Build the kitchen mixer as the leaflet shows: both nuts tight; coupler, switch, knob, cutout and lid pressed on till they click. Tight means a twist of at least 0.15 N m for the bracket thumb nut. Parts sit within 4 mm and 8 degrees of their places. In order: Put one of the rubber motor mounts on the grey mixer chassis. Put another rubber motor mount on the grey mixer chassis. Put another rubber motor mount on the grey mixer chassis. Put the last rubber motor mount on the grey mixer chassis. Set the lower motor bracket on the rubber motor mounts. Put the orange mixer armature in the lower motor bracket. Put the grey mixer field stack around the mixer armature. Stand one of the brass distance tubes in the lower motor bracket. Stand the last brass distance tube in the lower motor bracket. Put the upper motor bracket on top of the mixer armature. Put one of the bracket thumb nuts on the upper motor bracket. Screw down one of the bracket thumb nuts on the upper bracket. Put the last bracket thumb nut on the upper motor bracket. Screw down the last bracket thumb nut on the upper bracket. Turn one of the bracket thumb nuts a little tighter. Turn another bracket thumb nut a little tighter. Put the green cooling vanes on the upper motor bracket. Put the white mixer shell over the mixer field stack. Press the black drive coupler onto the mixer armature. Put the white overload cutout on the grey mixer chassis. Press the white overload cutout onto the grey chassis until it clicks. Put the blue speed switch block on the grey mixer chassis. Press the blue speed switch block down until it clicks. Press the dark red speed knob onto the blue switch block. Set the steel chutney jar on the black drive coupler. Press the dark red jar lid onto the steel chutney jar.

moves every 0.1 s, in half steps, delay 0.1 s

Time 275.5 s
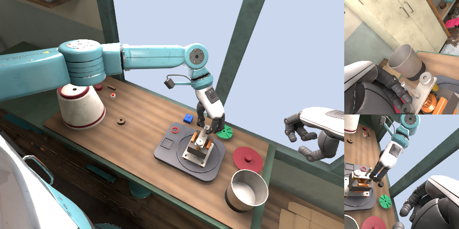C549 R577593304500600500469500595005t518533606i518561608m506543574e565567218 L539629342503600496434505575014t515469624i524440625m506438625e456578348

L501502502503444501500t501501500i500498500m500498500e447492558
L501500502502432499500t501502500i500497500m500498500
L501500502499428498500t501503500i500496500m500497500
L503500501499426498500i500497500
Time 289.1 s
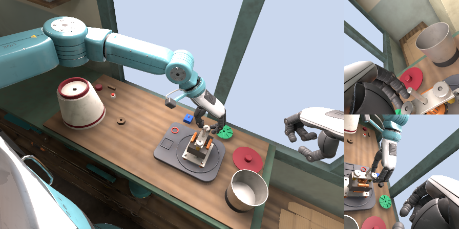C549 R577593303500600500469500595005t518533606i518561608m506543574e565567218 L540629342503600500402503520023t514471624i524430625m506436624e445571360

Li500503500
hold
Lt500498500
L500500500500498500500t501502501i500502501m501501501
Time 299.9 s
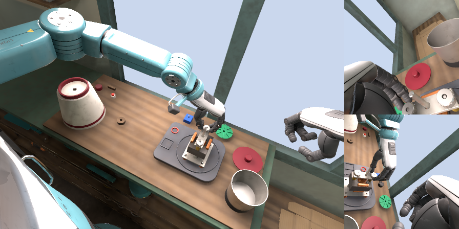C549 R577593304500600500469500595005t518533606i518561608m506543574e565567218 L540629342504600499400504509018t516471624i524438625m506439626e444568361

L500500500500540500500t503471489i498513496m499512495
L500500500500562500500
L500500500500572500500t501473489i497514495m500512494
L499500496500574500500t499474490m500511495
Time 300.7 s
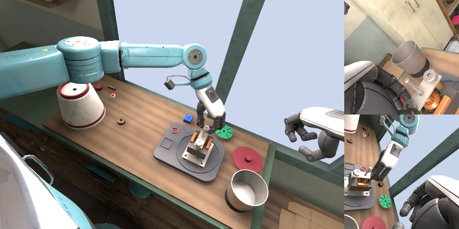C549 R577593304500600500469500595005t518533606i518561608m506543574e565567218 L540629343503600497431505573012t523466624i523435626m505443624e454578350

hold
Lt488476490
hold
Rt500499501i500501502m500500501
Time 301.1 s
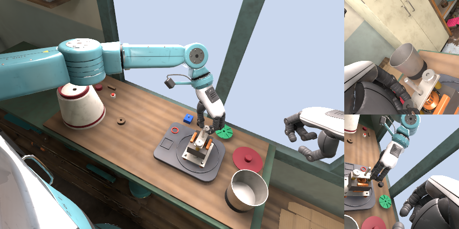C549 R577593304500600500469500595005t518533606i518561608m506543574e565567218 L540629342503600497433505574012t523466624i522435626m505443624e456578348

Rt500492510i499510511m499501510 Lt487476490i499520493m501506497
Rt500476517i499525517m498513534
Rt499464516i503538514m499542548
Rt499465508i506532505m501555540 Lt504480493i498521493m500506498
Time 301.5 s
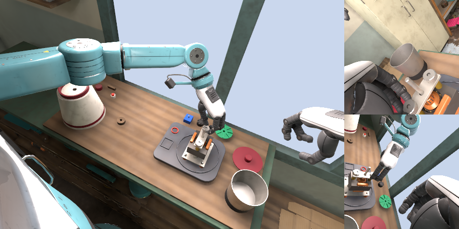C549 R577593304500600500469500595031t518518620i517580623m505547597e565567218 L540629342504600496433505574003t505459621i523437626m506446623e456578348

Rm501546518 Lt513485495i498514495m500507497
Rt498489498i504506498m502528502 Li499509497m499509496
Rm501513499 Lt513488495m499510496
Li499509497
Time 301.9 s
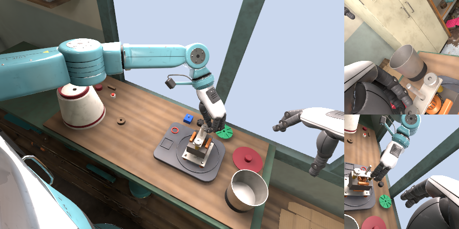C549 R577593303500600500469500595096t516489623i523604625m506602626e565567218 L540628341503600496434505575000t504452619i523445624m506444624e456577348

Lt512487494i498510496m500511495
Rt500501500i500502499 Lt512487495
R496512514500502500500t500506502i500496500m500494500 Lt511490497i498507497m499509496
R492536534500504500500t500509502i500491500m500488500 Lt508503502i499499500m499501499
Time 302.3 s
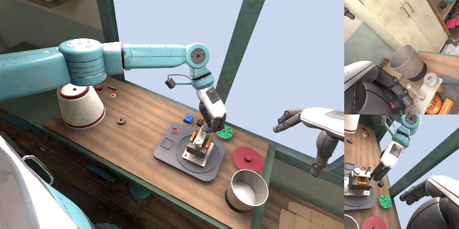C549 R577593304500600500470500595096t515488623i523601626m507606626e565567218 L540628341503600496434505575000t505452618i523445624m507444624e456577347

R490562558500508500500t500508501 L492504503t507517505i501490501m500492501
R490578577502510499500m500496500e502522550 Lt507521505i501488501m500489501
R487590589502512499500t500503500i501501499m500497500e499526561 L492488503501500502500t509524506i501489501
R486594591502512499500t500504500e496532571 L493466504t511525506
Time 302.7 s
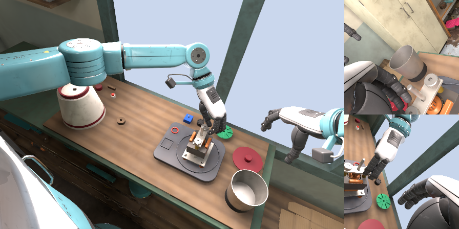C549 R575609319500600500476500597082t515497625i523592626m507595626e565572228 L540627341503600497434505575015t505464621i524434625m506434625e456576347

R487590587501512497500i500499500e493534568 L484448503501492502500t514520504i500498500m500499500
R490580577501512497500t500511501i500495500m500495499e490530565 L469436502501484502500t505503501
R490574571502510499500t499500500i500501500m500499500e485530562 L452438501501478502500t501496500
R490568566502508499500t500507500i500497500m500496500 L434452499501470502500t498493499
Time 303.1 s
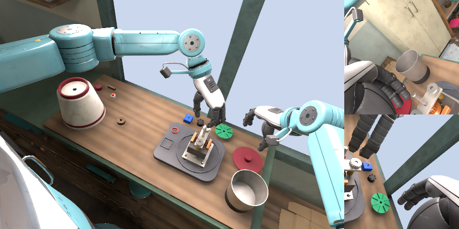C549 R573625334500600500483500599072t515504625i524590626m507591625e564577239 L535617342502600497429503570032t517479625i524432625m506433625e450573355

R491566562502508499500t500496499i500503499m500502500 L419474497501464502500e398466574
R493564561502510499500i500501500 L408486497501458502500
R492566564502510499500 L391486494499450503500
R492568566502510499500i500501500 L373486492499444503500
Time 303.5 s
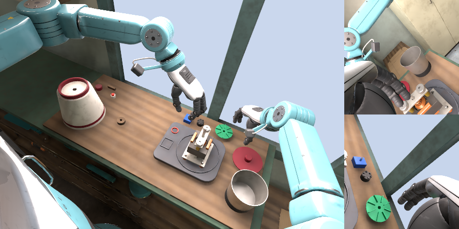C549 R571638347499600501490499599075t515502624i524592625m507592625e559583253 L518611342502600500412502548026t515474624i524432625m506433625e430565370

R492562559501508497500 L368488491499442503500
R494550546501506497500 L377490492499444503500
R499528528 L397490494499452503500
L418492496499462504500
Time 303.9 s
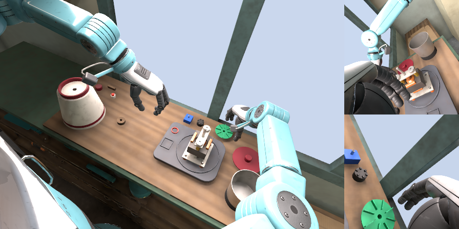C549 R570650358500600501494499600077t515501624i524593625m507593625e550589267 L492608341502600500400502509026t515474624i524432625m506433625e405557377

R501502502 L451496497499476504500
hold
hold
hold
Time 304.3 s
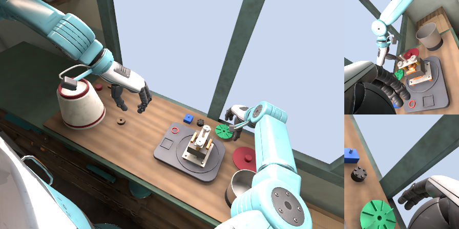C549 R570651359500600501495499600077t515501624i524593625m507593625e549590268 L483608340501600500400501495026t515474624i524432625m506433625e396555377

hold
R483516506
R468536511
R472544509
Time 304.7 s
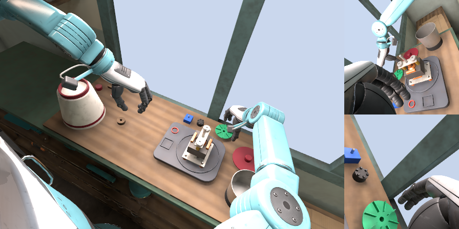C549 R567653359500600501495499600077t515501624i524593625m507593625e549590269 L483608340500600500400500495026t515474624i524432625m506433625e396555377

R487538504500502500500
R496522501
hold
hold
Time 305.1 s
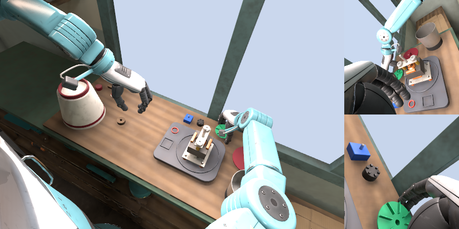C549 R565659360500600501496499600077t515501624i524593625m507593625e546594270 L483608340500600500400500495026t515474624i524432625m506433625e396555377

Rt500503500i500497500m500497500
Rt500505500i500495500m500495500
Rt500505500i500495500m500495500
Rt500505500i500495500m500495500
Rt500505500i500495500m500495500
Rt500501500i500499500m500499500
